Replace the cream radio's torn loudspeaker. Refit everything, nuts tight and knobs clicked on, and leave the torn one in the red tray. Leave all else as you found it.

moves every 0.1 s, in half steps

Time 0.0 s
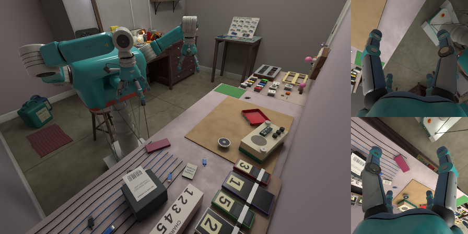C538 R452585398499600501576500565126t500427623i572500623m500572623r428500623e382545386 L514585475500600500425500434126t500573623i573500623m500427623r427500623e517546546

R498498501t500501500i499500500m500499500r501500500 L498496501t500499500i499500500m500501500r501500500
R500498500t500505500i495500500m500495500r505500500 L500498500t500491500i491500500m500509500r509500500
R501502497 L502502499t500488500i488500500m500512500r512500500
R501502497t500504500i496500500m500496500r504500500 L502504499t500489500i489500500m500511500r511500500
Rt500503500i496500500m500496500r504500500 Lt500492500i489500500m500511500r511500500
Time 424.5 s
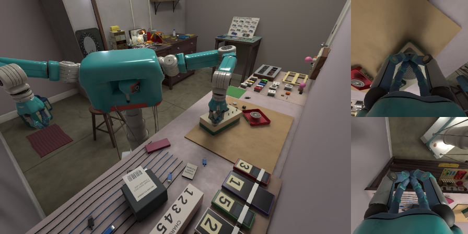C538 R357607377500600500599500516005t500491624i509500624m500509623r491500623e294555413 L545628407500600499412500453004t500509623i509500623m500491623r491500623e566572476

L502512504500624500500
L501512502502622499500i501500501r498500501
L501512502502622499500
L501512502500624500500m500498501e499498498
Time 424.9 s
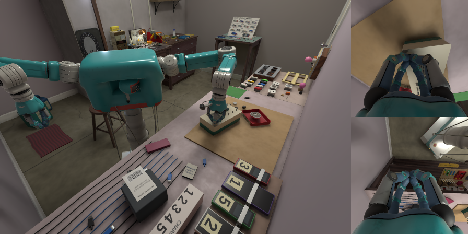C538 R357607378500600500599500516005t500491624i509500624m500509623r491500623e294555413 L544628407500600500404500530004t500509623i509500623m500491623r491500623e566573476

L502512504500624500500
L501512502499622498500
L501512502501622497500
L501512502502624499500m500498501
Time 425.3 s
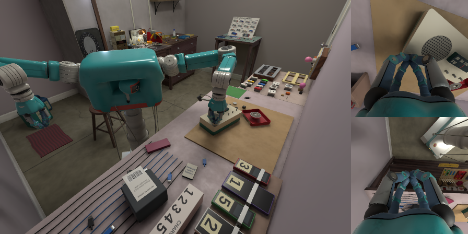C538 R357607378500600500599500516005t500491624i509500624m500509623r491500623e294555413 L544628407500600499474501597005t500509623i509500623m500491623r491500623e566572476

L503510501502616499500t500502501
L501500502500574500500m500498501
L501490502500520500500
L501490502500456500500i501500500
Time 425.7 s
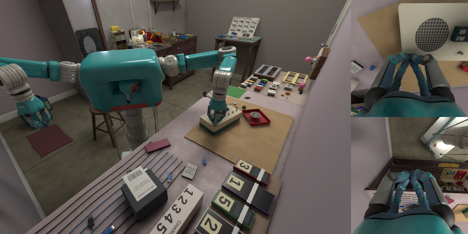C538 R357607377500600500599500516005t500491624i509500624m500509623r491500623e294555413 L545627407500600500511500599007t500511624i510500624m500489624r490500624e566573476

L500492500500406500500t500499499m500501499r500500499
L500496500500384500500i500500499r501500499
L500498500501380502500
L499498503501378502500
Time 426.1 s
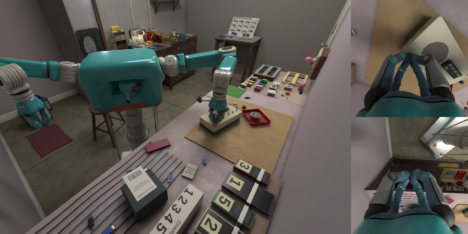C538 R357607377500600500599500516005t500491624i509500624m500509623r491500623e294555413 L545627407500600500442500581005t500510623i510500623m500491623r490500623e566573476

L499498503500378500500e498490501
L501498502500378500500
L500496500501380502500
L501498502501380502500
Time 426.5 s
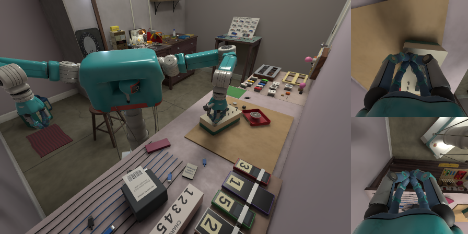C538 R357607377500600500599500516005t500491624i509500624m500509623r491500623e294555413 L545627407500600500400500494005t500509623i510500623m500491623r490500623e566571476

L501498502500378500500
L499498503500378500500
L498498501501378502500
L500498500501380502500
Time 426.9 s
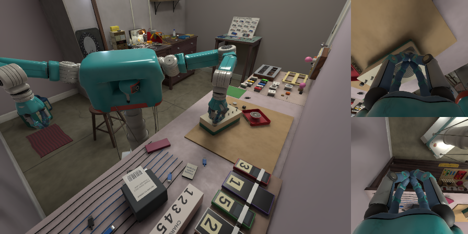C538 R357607377500600500599500516005t500491624i509500624m500509623r491500623e294555413 L545627407500600500443500418005t500509623i510500623m500491623r490500623e566571476

L500498500500380500500
L499498503500378500500
L499496503501378502500
L501496502501378502500e498494496
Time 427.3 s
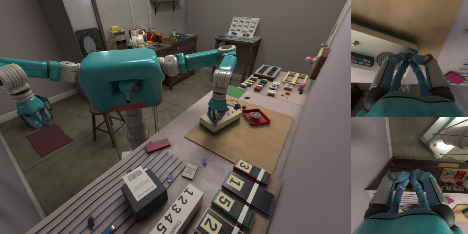C538 R357607377500600500599500516005t500491624i509500624m500509623r491500623e294555413 L545627407500600500529500404005t500509623i510500623m500491623r490500623e566571477

L500498500503380501500
L498498501500378500500
L498498501500378500500
L501496502500378500500
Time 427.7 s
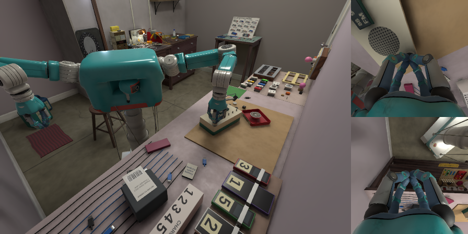C538 R357607377500600500599500516005t500491624i509500624m500509623r491500623e294555413 L545627407500600500593500463005t500509623i510500623m500491623r490500623e566570476

L501498502501378502500
L501498502501378502500
L498498501501380502500
L498498501500380500500e498492501
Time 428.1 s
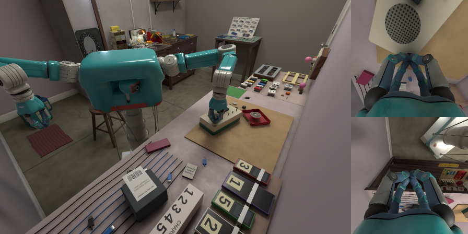C538 R357607377500600500599500516005t500491624i509500624m500509623r491500623e294555413 L545627407500600500587500549005t500509623i510500623m500491623r490500623e566570476

L498498501500386500500
L500496500500428500500
L501496502501474502500
hold
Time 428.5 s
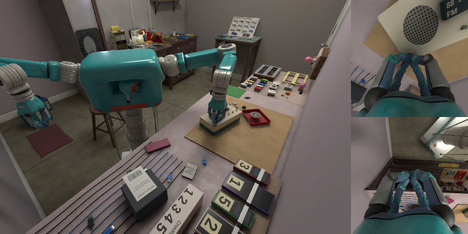C538 R357607377500600500599500516005t500491624i509500624m500509623r491500623e294555413 L545627407500600500558500581005t500509623i510500623m500491623r490500623e565569476

L500498500500500500500
hold
L499500503
L499512503
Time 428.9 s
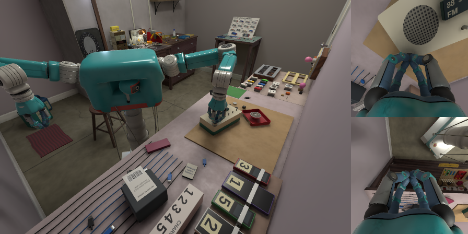C538 R357607377500600500599500516005t500491624i509500624m500509623r491500623e294555413 L545628407500600500558500582005t500509623i510500623m500491623r490500623e565570476

L499522503500508500500
L498518501500550500500
L500518500500596500500
L500518500502618499500t500497499i496500498m500504498r505500498
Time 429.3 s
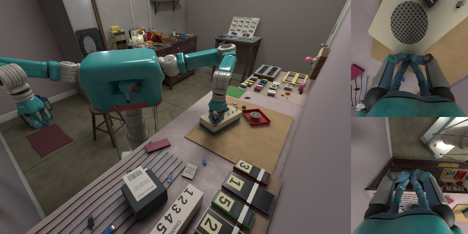C538 R357607378500600500599500516005t500491624i509500624m500509623r491500623e294555413 L545628407500600499588500547005t500509623i510500623m500491623r491500623e565570476

L498516501502622499500t500493496i489500494m500511494r511500494
L499516503500624500500t500488493i482500489m500518489r518500489
L498516501501624502500t500488493i483500489m500518489r518500489
L499514503502622499500t500488492i482500487m500519487r519500487
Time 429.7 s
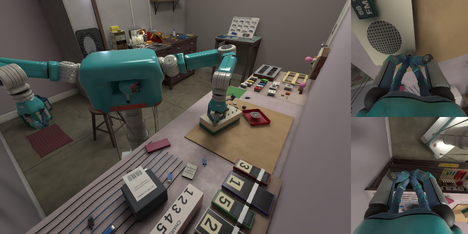C538 R357607378500600500599500516005t500491624i509500624m500509623r491500623e294555413 L545629407500600499592499461000t500507621i506500621m500494621r494500621e566571476

L499514503502624499500t500488492i481500487m500519487
L499514503500624500500e500500500
L500512504500624500500i481500487m500520487r519500487e499500498
L502512504502624499500t500487492i480500486m500521486r520500486e501500502
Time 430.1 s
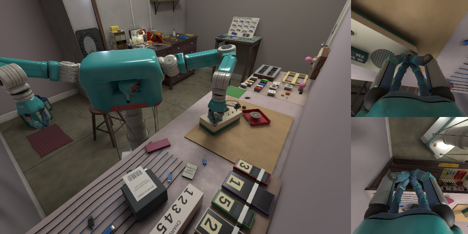C538 R357607378500600500599500516005t500491624i509500624m500509623r491500623e294555413 L544629407500600499526499403000t500506620i506500621m500494621r494500621e566571476

L502512504502622499500
L502512504502622499500
L502512504502624499500m500520486
L502514504502624499500i481500486r519500486
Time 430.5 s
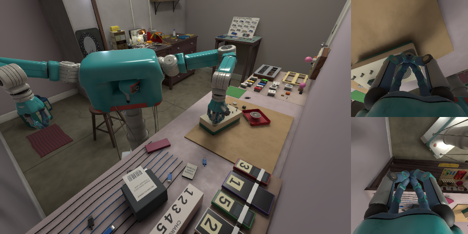C538 R357607378500600500599500516005t500491624i509500624m500509623r491500623e294555413 L544629407500600499440500420000t500506620i506500621m500494621r494500621e566571476

L502514504500622500500i481500487m500519487r519500487
L504514503500622500500t500488493
L504514503502624499500i482500487
L504514503501624497500r518500487
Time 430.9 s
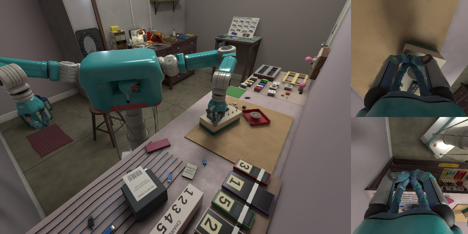C538 R356607378500600500599500516005t500491624i509500624m500509623r491500623e294555413 L544629407500600499400500497000t500506621i506500621m500494621r494500621e566572476

L505514504501622497500t500489493i482500488r518500488
L503514505502622499500m500518488
L503514505502624499500i483500488e500500500
L505514506502624499500r517500488
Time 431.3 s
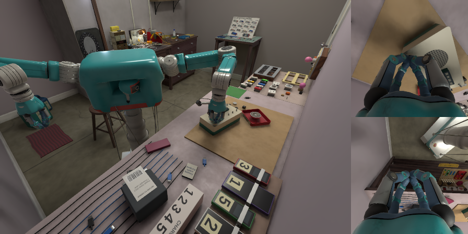C538 R357607378500600500599500516005t500491624i509500624m500509623r491500623e294555413 L544629407500600499435501576000t500506620i506500621m500494621r494500621e566573476

L505514504502624499500
L505514504501622497500
L505514504499614498500r518500488
L504514503502574499500i482500488
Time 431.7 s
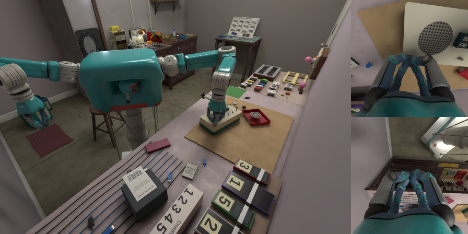C538 R356607378500600500599500516005t500491624i509500624m500509623r491500623e294555413 L544629407500600499512501599000t500506620i506500621m500494621r494500621e566573476

hold
hold
hold
L504502503
L504492503500496500500
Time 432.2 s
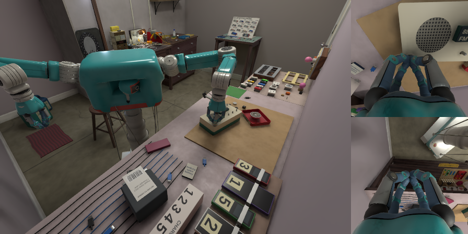C538 R357607377500600500599500516005t500491624i509500624m500509623r491500623e294555413 L544629407500600500518500598000t500506621i506500621m500494621r494500621e566573476

L504490503500466500500
L499490503500438500500t500489493i483500488r517500488
L498494501500452500500i484500489m500517489r517500489
L500498500t500490494r516500489
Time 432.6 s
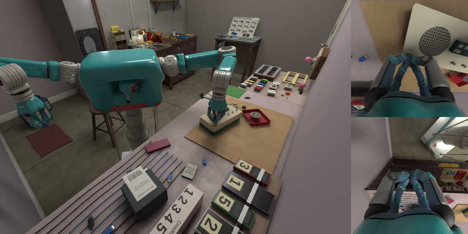C538 R357607377500600500599500516005t500491624i509500624m500509623r491500623e294555413 L545628407500600500487500599000t500506621i506500621m500494621r494500621e566573476

Li484500490
L500498500500500500500i485500490m500516490r516500490
Lt500490494r515500490
L501498502500498500500t500493496i489500493m500512493r511500493
L499498503500484500500t500499498i496500496m500505496r504500496
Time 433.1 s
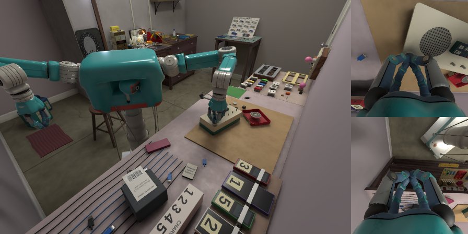C538 R357607377500600500599500516005t500491624i509500624m500509623r491500623e294555413 L545628407500600500485500599000t500507621i506500621m500494621r494500621e566573476

L499498503500466500500t500509500i508500500m500492500r492500500
L500498500500458500500t500516502i516500502m500484502r484500502
L500500500500458500500t500515502i516500502m500484502r484500502
L498502501500460500500i512500502r488500502
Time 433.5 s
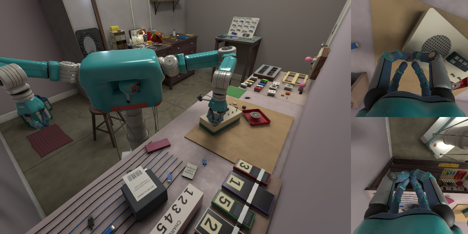C538 R357607377500600500599500516005t500491624i509500624m500509623r491500623e294555413 L545628407500600500459500591025t500520623i518500622m500482622r482500622e566573476

L499504503501460502500
L501504502501460502500t500500501i502500501m500498501r498500501e499492503
L501504502500464500500
L498504501499478498500
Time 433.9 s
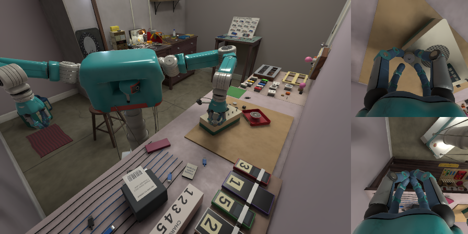C538 R357607377500600500599500516005t500491624i509500624m500509623r491500623e294555413 L545629407500600500434500575033t500523624i524500623m500476623r476500623e566572476

L498506501
hold
L501500502
hold
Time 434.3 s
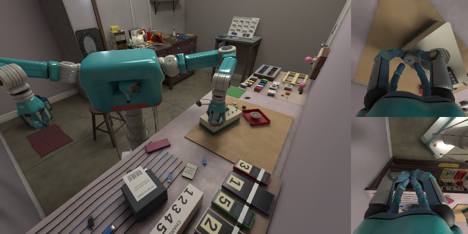C538 R357607377500600500599500516005t500491624i509500624m500509623r491500623e294555413 L545631407500600500432500573033t500523624i524500623m500476624r476500624e566572476

hold
Lt500494500i495500500m500505500r505500500
Lm500506500r506500500
Lt500493500i494500500m500506500r506500500
Lt500495499i494500499m500507499r506500499
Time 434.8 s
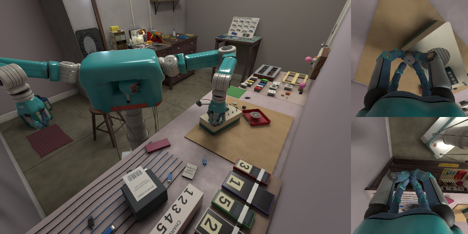C538 R357607377500600500599500516005t500491624i509500624m500509623r491500623e294555413 L545631407500600500432500573023t500518624i520500624m500481624r481500624e566572476

Lt500499499i494500499r505500499
Lt500488494i485500493m500515492r514500493
Lt500479487i473500483m500527482r525500483
Lt500475484i468500476m500532476r531500477
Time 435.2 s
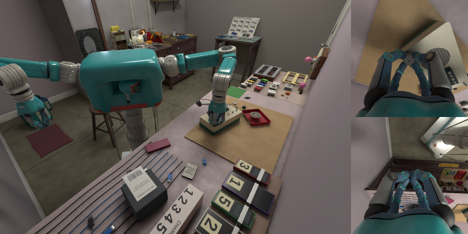C538 R357607377500600500599500516005t500491624i509500624m500509623r491500623e294555413 L545631407500600500432500573018t500516623i517500623m500484623r485500622e566572476

Lr529500478
L498500501500506500500t500475483i467500475m500533475r531500477
L498502501500514500500t500474482i466500474m500534473r532500475
L501504502500532500500
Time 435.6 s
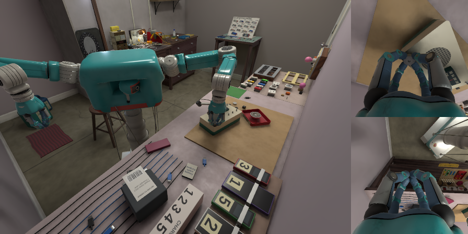C538 R357607377500600500599500516005t500491624i509500624m500509623r491500623e294555413 L545631407500600500436500577016t500515622i516500622m500485622r486500622e566572476

L501506502500548500500
L499504503500538500500
L498504501500520500500
hold
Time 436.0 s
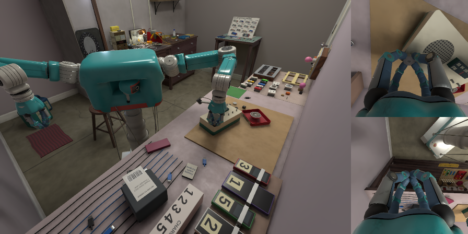C538 R357607377500600500599500516005t500491624i509500624m500509623r491500623e294555413 L545631407500600500456500590016t500515622i516500622m500485622r486500621e566573476

hold
L499504503500530500500
L499504503500552500500
L499504503500540500500
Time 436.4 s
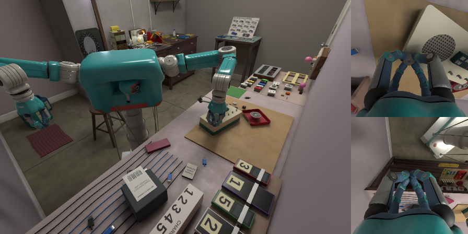C538 R357607377500600500599500516005t500491624i509500624m500509623r491500623e294555413 L545631407500600500474501597016t500515622i516500622m500485622r486500621e566573476

L499504503501518502500
hold
hold
L499504503500530500500
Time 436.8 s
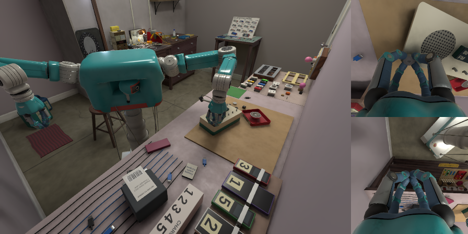C538 R357607377500600500599500516005t500491624i509500624m500509623r491500623e294555413 L545631407500600500482500598016t500515622i516500622m500485622r486500621e566573476

L499504503500552500500
L499504503502542499500
L499504503502520499500
hold
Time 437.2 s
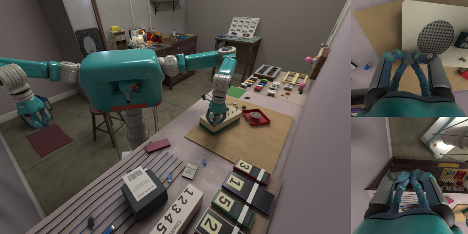C538 R357607377500600500599500516005t500491624i509500624m500509623r491500623e294555413 L545631407500600500508500600016t500514622i516500622m500485622r486500621e566573476

hold
L499502503t500480488i473500482m500527482r525500484
L499498503500500500500t500493497i490500496m500510496r509500496
L499498503500496500500t500501500i501500500m500499500r499500500
L499498503500484500500t500502500i502500500m500498500r498500500
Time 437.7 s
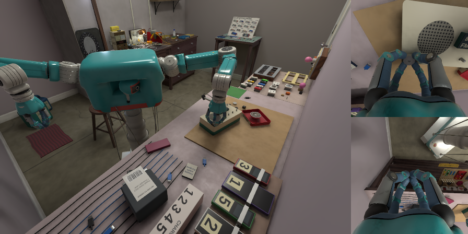C538 R357607377500600500599500516005t500491624i509500624m500509623r491500623e294555413 L545631407500600500505500600020t500516623i518500623m500483623r484500622e566573476

L499498503500450500500t500503499i503500499m500498499r498500499
L498496501500416500500t500504500i503500500m500497500r497500500
L500494500500398500500t500505500i505500500m500496500r495500500
L500494500501402502500m500496500r495500501
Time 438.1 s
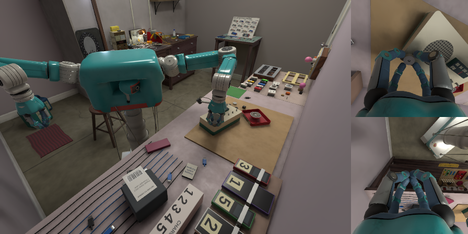C538 R357607377500600500599500516005t500491624i509500624m500509623r491500623e294555413 L545631407500600500446500584028t500521623i522500622m500479623r480500622e566573476

L501494502501438502500t500503500
L499496503500478500500i501500501
hold
L500498500
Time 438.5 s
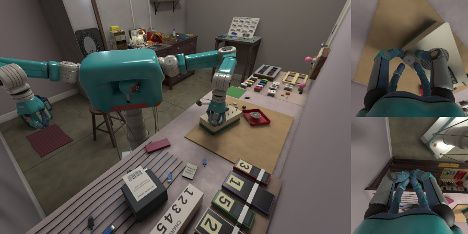C538 R357607377500600500599500516005t500491624i509500624m500509623r491500623e294555413 L545630407500600500432500573033t500523623i524500623m500477623r477500623e566573476

Lt500497500i496500500m500503500r503500500
Lt500491501i495500500m500510501r504500501
Lt500493501i494500500
Lt500495500i494500500m500505500r505500500
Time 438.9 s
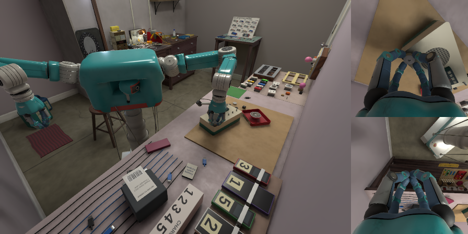C538 R357607377500600500599500516005t500491624i509500624m500509623r491500623e294555413 L545630407500600500432500573020t500517624i519500624m500483624r481500624e566573476

Lt500499499i494500499r506500499
Lt500489494i486500493m500516491r514500493
Lt500481490i477500486m500527484r523500486
Lt500481490i476500485m500527484r522500486
Lt500481489i475500484m500527482r523500485
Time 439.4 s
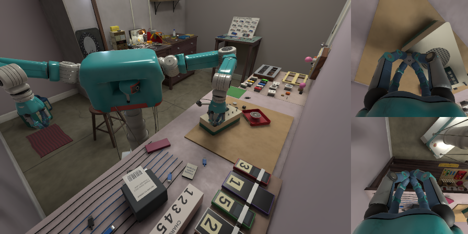C538 R357607377500600500599500516005t500491624i509500624m500509623r491500623e294555413 L545631407500600500432500573017t500515623i516500623m500485623r485500622e566573476

L499500503500504500500t500479487i473500481m500530479r525500483
L499504503500514500500t500477485i470500478m500532476r528500480
L501504502500534500500t500475483i468500476m500535473r530500477
L501506502500548500500i467500475m500536472r531500476
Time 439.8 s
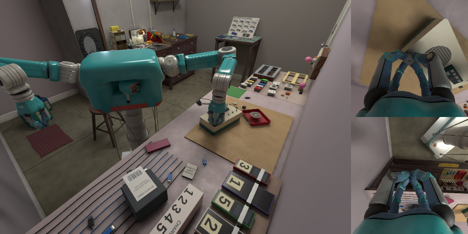C538 R357607377500600500599500516005t500491624i509500624m500509623r491500623e294555413 L545631407500600500442500581016t500515623i516500622m500485623r486500621e566573476

L501506502500538500500t500474482
L499506503500520500500i467500474
L499506503500510500500m500536471
hold
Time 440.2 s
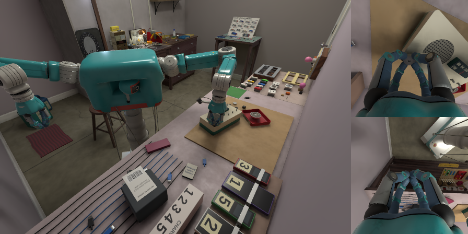C538 R357607377500600500599500516005t500491624i509500624m500509623r491500623e294555413 L545631407500600500457500590016t500515622i515500622m500485623r486500621e566573476

hold
L501504502t500480488i474500483m500529481r525500484
L501502502t500493497i490500496m500511495r509500496
L501500502t500501500i501500500m500499500r499500500
L499498503t500502500i502500500m500498500r498500500
Lt500503500i502500500m500497500r497500500
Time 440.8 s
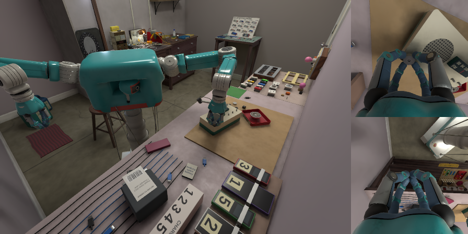C538 R357607377500600500599500516005t500491624i509500624m500509623r491500623e294555413 L545631407500600500458500591021t500517623i518500623m500482623r483500622e566573476

Lt500504500i503500500m500497500r496500500
L500498500t500505500i505500500m500494500r494500501
L500496500m500495500r496500501
L500492500i502500500m500497500r497500501
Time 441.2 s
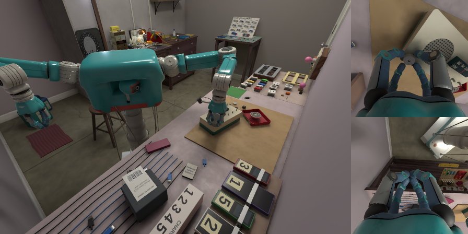C538 R357607377500600500599500516005t500491624i509500624m500509623r491500623e294555413 L545631407500600500458500591031t500522623i523500623m500477623r479500623e566573476

L499486503500498500500t500501500i501500500
L503474505500494500500t500501500
L506466511500486500500r499500500
L514468522500466500500
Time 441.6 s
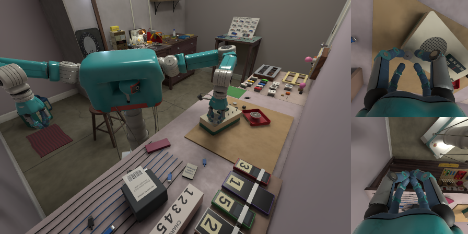C538 R357607377500600500599500516005t500491624i509500624m500509623r491500623e294555413 L545625409500600500451500587032t500523623i523500623m500477623r478500623e566572477

L523476535500446500500
L531488547500428500500
L537496553500416500500
L538498555501412502500
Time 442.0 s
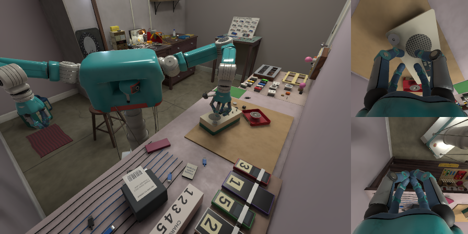C538 R357607377500600500599500516005t500491624i509500624m500509623r491500623e294555413 L552624419500600500412500548032t500523623i523500623m500477623r477500623e564564488

L538498555501412502500
L539498557500412500500
L537498558502412499500
L536496556500412500500e474466545
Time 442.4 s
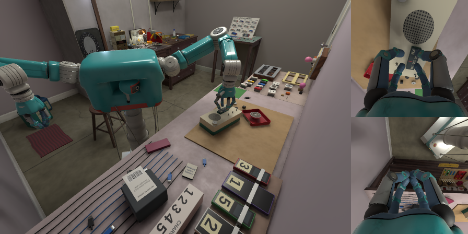C538 R357607377500600500599500516005t500491624i509500624m500509623r491500623e294555413 L560624429500600500400500492032t500523623i523500623m500477623r477500623e559554500

L538498555500412500500
L538498555501412502500
L539498557501410502500
L538498555500410500500
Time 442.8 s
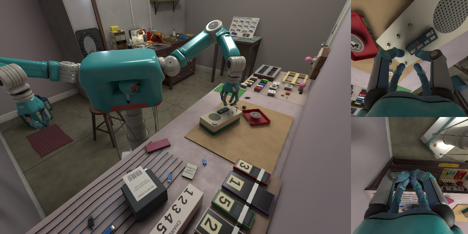C538 R357607377500600500599500516005t500491624i509500624m500509623r491500623e294555413 L569624442499600500433499426032t500523623i523500623m500477623r477500623e552547508

L538498555502412499500
L538498555502412499500
L538500555500412500500e478480518
L536508556500412500500e481486515
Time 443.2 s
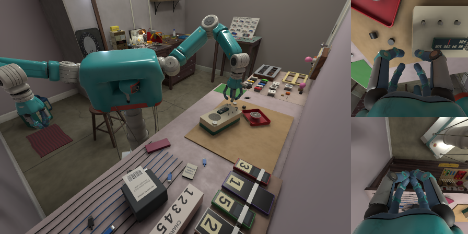C538 R357607377500600500599500516005t500491624i509500624m500509623r491500623e294555413 L577624454500600500492500400032t500523623i523500623m500477623r477500623e547542513

L538516555500412500500
L539526557500412500500
L538532555500412500500
L538536555500412500500
